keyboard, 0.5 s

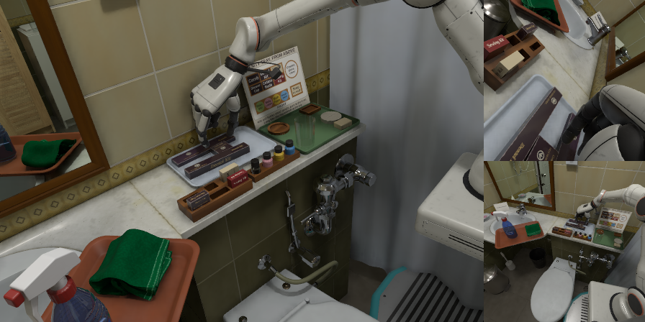R -129 524 935, -13 98 17, -79 0 -61, 39, tips 22 24 176, 21 108 178, 9 62 105, -14 57 94, -30 55 85. Base. Camera 577, -6 55 83, 99 12 0

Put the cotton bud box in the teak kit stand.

> d1 f14 s1 k1
